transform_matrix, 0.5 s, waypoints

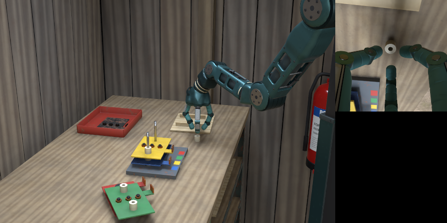R 127 -518 907, 0 0 -100, -43 90 0, 32, tips 0 -25 153, 21 12 153, -21 12 153. Base. Camera 1003 844 1555, -45 -82 -34, -88 48 0
matrix: -0.903 -0.429 -0.002 0.127 -0.429 0.903 -0.004 -0.518 0.003 -0.003 -1.000 0.907; gripper: 0.032; thumb: 0.000 -0.025 0.153; index: 0.021 0.012 0.153; middle: -0.021 0.012 0.153
base: 0.000 0.000 0.000

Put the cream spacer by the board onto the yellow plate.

matrix: -0.903 -0.429 -0.001 0.128 -0.429 0.903 -0.004 -0.519 0.003 -0.003 -1.000 0.871; gripper: 0.033; middle: -0.022 0.012 0.153
